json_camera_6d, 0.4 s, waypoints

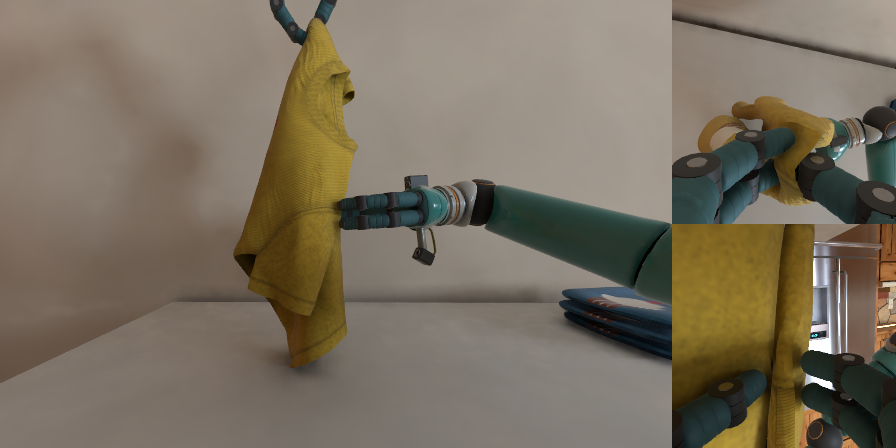R 11 -12 346, -92 9 -37, 37 -1 -93, 21, tips 0 -20 144, 12 18 146, -12 18 146. L -38 -269 386, 20 92 35, 97 -23 6, 0, tips 0 6 145, 12 -2 146, -12 -5 147. Base. Head 0 0. Camera 990, 0 -100 0
{"right": {"position": [0.011, -0.012, 0.346], "rotation": [0.091, 0.995, 0.027, 0.373, -0.009, -0.928], "gripper": 0.021, "thumb": [0.000, -0.020, 0.144], "index": [0.012, 0.018, 0.146], "middle": [-0.012, 0.018, 0.146]}, "left": {"position": [-0.038, -0.269, 0.386], "rotation": [-0.132, -0.324, 0.937, 0.971, -0.231, 0.056], "gripper": 0.000, "thumb": [0.000, 0.006, 0.145], "index": [0.012, -0.002, 0.146], "middle": [-0.012, -0.005, 0.147]}, "base": [0.000, 0.000, 0.000], "head": [0.001, 0.001]}

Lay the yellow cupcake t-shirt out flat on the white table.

{"right": {"position": [0.011, -0.012, 0.346], "rotation": [0.091, 0.996, 0.026, 0.374, -0.010, -0.928], "gripper": 0.009, "thumb": [0.000, -0.013, 0.144], "index": [0.012, 0.013, 0.145], "middle": [-0.012, 0.013, 0.145]}, "left": {"position": [-0.038, -0.269, 0.386], "rotation": [-0.131, -0.324, 0.937, 0.971, -0.231, 0.056], "gripper": 0.000, "thumb": [0.000, -0.024, 0.125], "index": [0.012, 0.021, 0.132], "middle": [-0.012, 0.021, 0.132]}, "base": [0.000, 0.000, 0.000], "head": [0.000, 0.001]}
